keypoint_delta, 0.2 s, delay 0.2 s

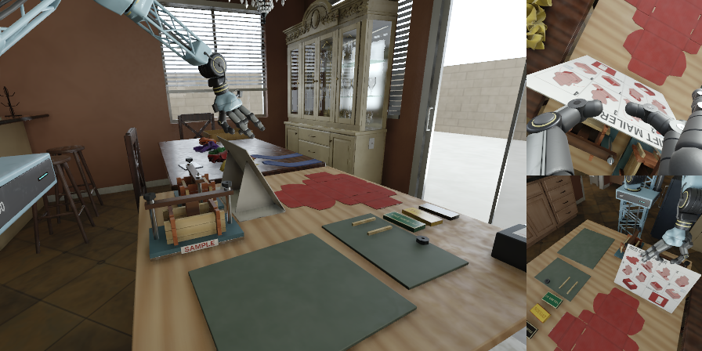R -117 147 1126, 25 94 23, 73 -3 -68, 34, tips 0 -30 158, 30 124 157, 0 27 160, -30 121 161. Base. Camera 439, -1 29 96, 100 4 0

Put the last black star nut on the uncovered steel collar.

R591517458513500495500499496t500501500i500500500m500500500r500504496 B500500500
